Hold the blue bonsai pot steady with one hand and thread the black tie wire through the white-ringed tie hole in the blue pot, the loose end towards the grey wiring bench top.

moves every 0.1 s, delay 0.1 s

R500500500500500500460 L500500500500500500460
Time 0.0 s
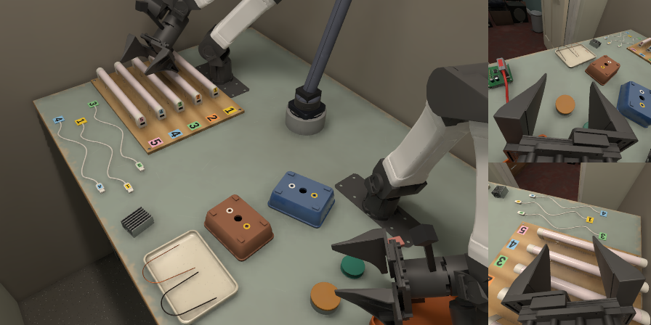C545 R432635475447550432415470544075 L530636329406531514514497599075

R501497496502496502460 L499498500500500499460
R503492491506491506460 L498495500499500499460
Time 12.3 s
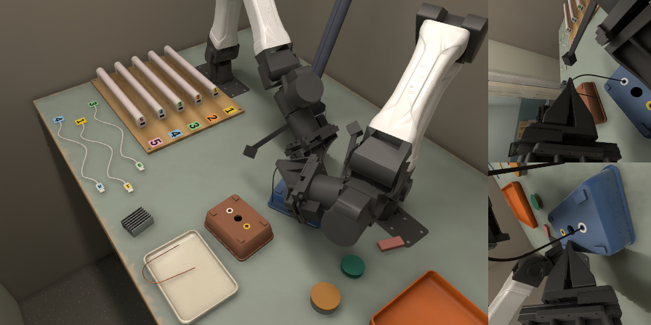C545 R543646385548559436459580543000 L514635383422532553540591504000

L501506501
L501506500
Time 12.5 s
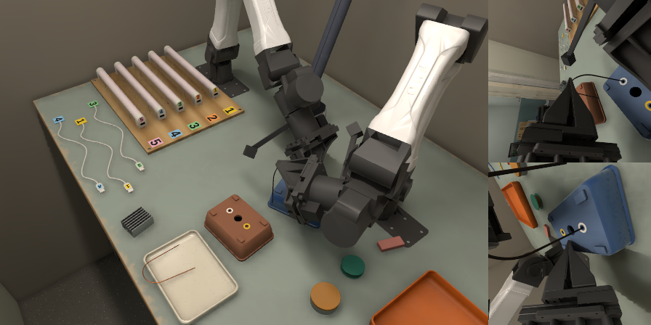C545 R543646385548559436459580543000 L514636383422532553540591504000

L500505501
hold
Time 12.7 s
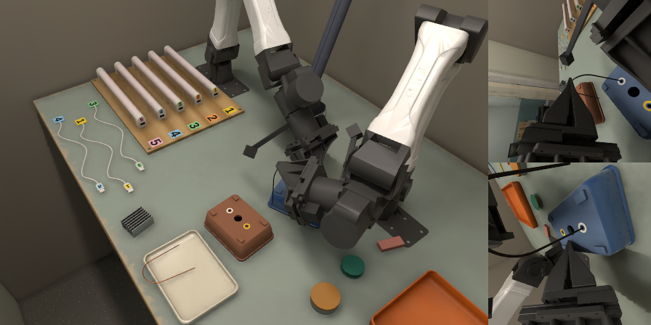C545 R543646385548559436459580543000 L514637383422533553540591503000

hold
hold
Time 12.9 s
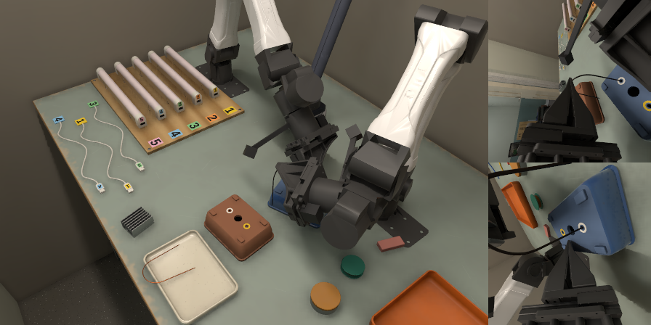C545 R543646385548559436459580543000 L514637383422532553540591503000

hold
L502506500
L503510501
L503515501500500500500
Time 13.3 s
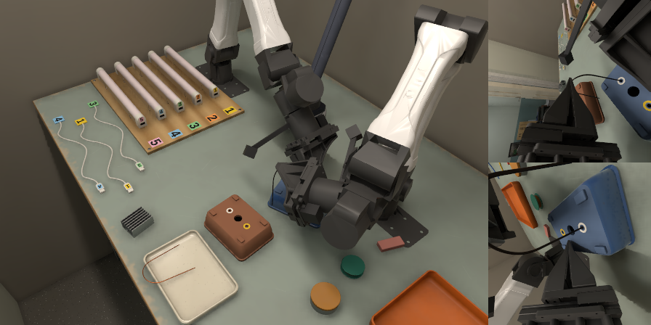C545 R543646385548559436459580543000 L514638383422532553540591503000

L503516501
L503515500
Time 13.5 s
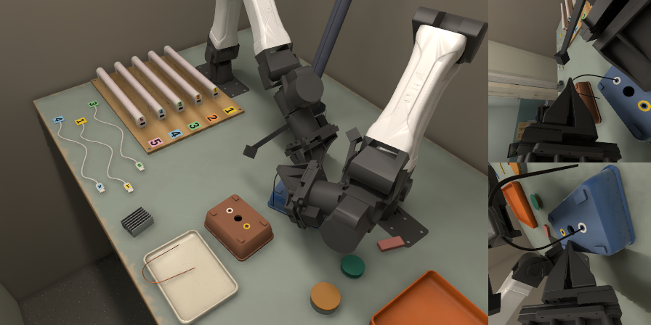C545 R543646385548559436459580543000 L514640383422533553540591503000

L503513501
L502510500
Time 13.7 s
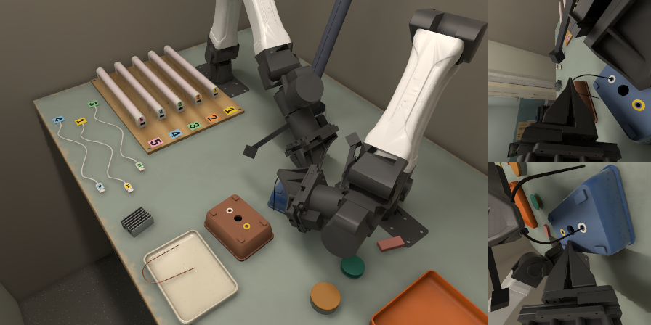C545 R543646385548559436459580543000 L515643383422533553540591503000

L501507500
L500504500
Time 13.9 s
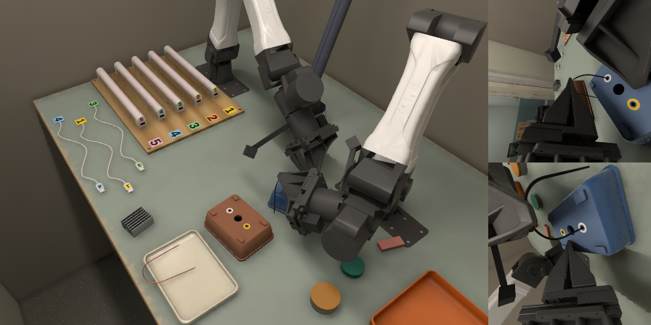C545 R543646385548559436459580543000 L515644383422533553540591503000

hold
hold
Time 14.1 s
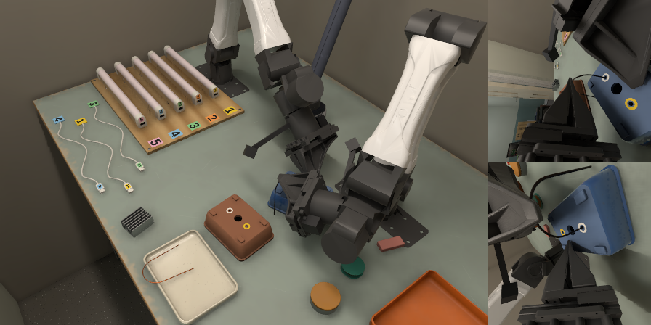C545 R543646385548559436459580543000 L515645383422533553540591503000

hold
L501501500501500501516
hold
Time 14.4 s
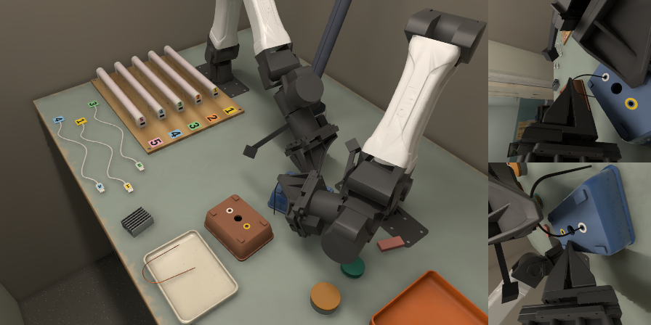C545 R543646385548559436459580543000 L515645383422533553540591503000

hold
L500500501500500500500
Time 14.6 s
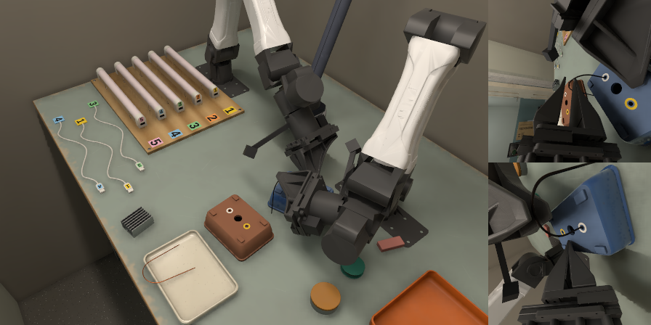C545 R543646385548559436459580543000 L515645383422532553540592504016

L503499498499498499500
L508496493498496497500
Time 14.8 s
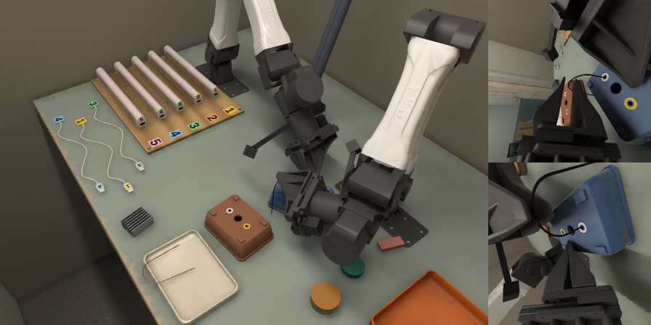C545 R543646385548559436459580543000 L515646383422532553540592504016

R492535515512501505500 L514489488497494495500
R497520507507500503500 L519480482496492493500
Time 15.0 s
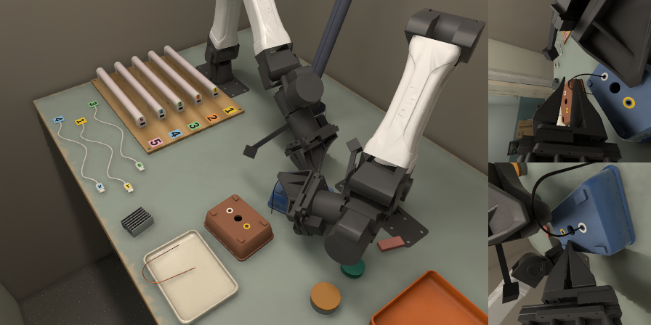C545 R543646385548559436459580543000 L516645383421533552541591504016

R502507503503500502500 L522471481494490492534
R504494501501500501500 L521465483494490491500
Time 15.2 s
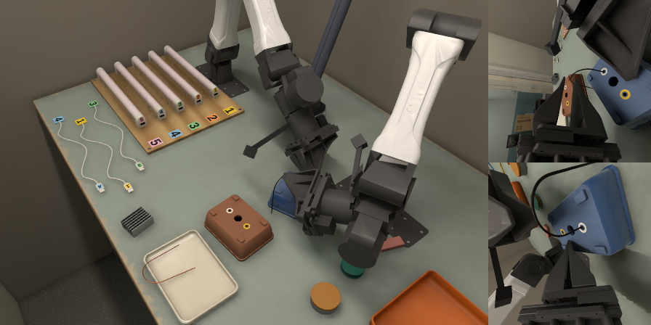C545 R543646385548559435459581543000 L519642380420537548544590505016

R500481503500500500500 L517465487494490491500
R494468509499500499500 L512468492495492492500
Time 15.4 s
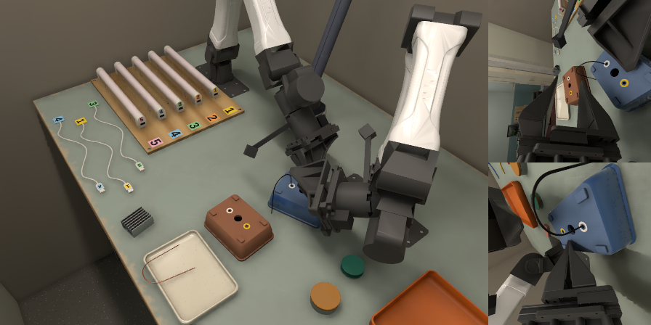C545 R544646385548559435458580543000 L523636377419543541548587505049

R489456515498500498540 L508476496495494494500
R487451518498500498540
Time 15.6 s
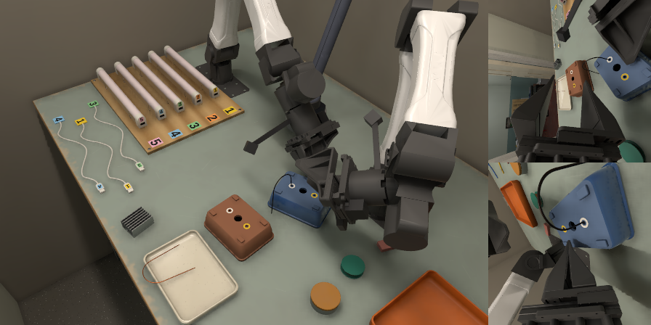C545 R542643386547560436458580544000 L525630375420548536553585506050

R486458517499500499540 L502494499
R487471513501500500521
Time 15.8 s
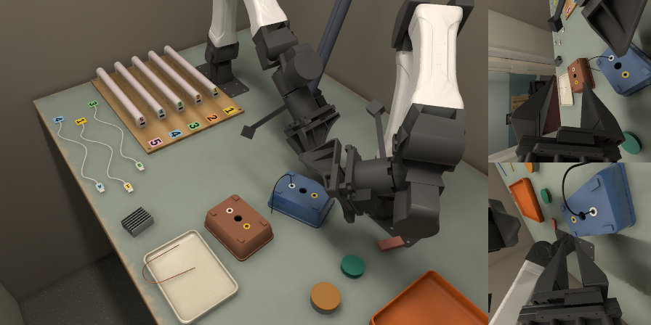C545 R541633389549558435459581542030 L526627375420551533555583505050

R490482509
hold
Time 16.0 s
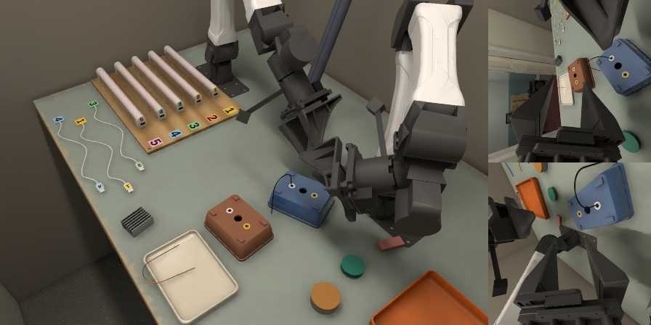C545 R538628391549558435459581542051 L526627375420551533555583506050

hold
hold
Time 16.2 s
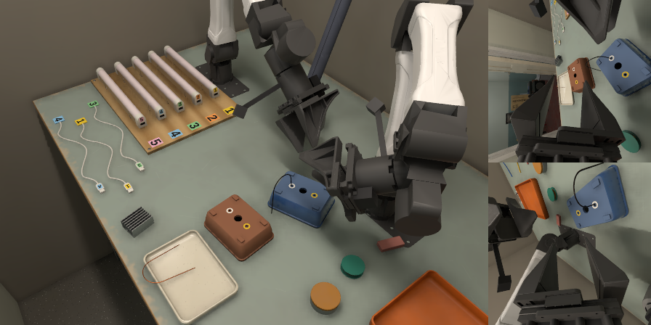C545 R537627393548559435459580543051 L526627375420551533555583506050

hold
hold
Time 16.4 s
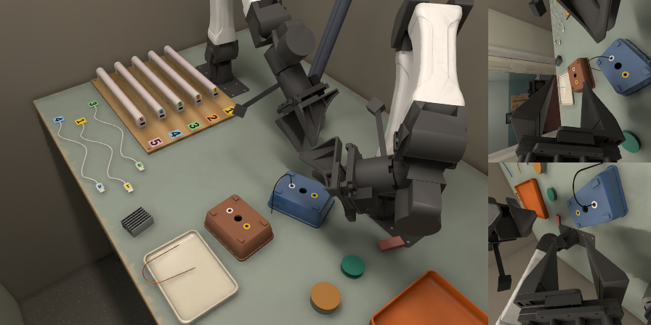C545 R537627393548559435459580543051 L526627375420551533555583506050

hold
hold
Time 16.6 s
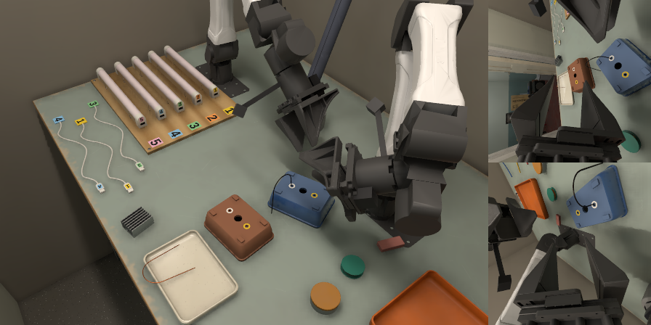C545 R537627393548559435459580543051 L526627375420551533555583506050

hold
hold
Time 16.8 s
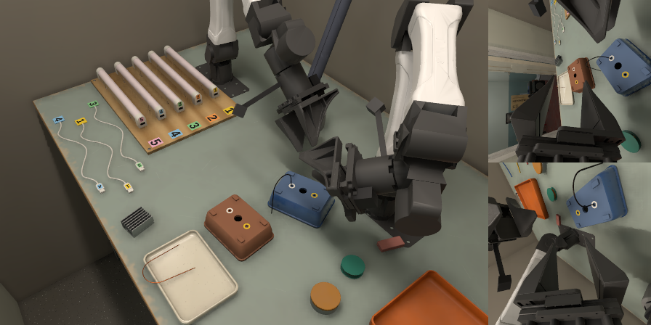C545 R537627393548559435459580543051 L526627375420551533555583506050

hold
hold
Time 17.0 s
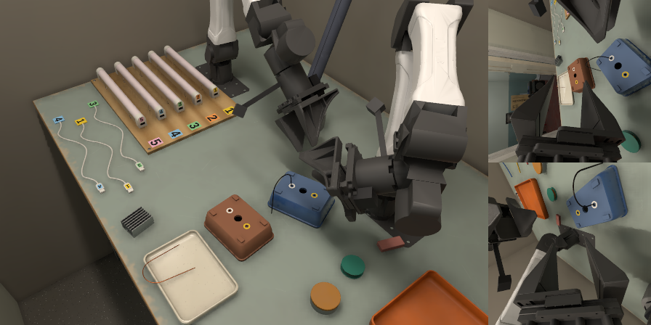C545 R537627393548559435459580543051 L526627375420551533555583506050

done
